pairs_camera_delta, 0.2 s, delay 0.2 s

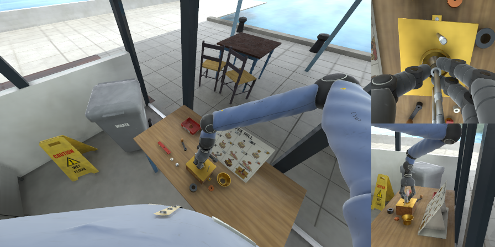R 104 249 854, -1 64 77, -71 54 -45, 3, tips 0 -14 177, 15 14 178, -15 8 177. Camera 945, 0 -64 -77

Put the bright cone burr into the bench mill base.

position x=+0 y=-2 z=-3 grip=+22 thumb thumb_x=+0 thumb_y=-9 thumb_z=+0 index index_x=+0 index_y=+12 index_z=+0 middle middle_x=+0 middle_y=+17 middle_z=+1
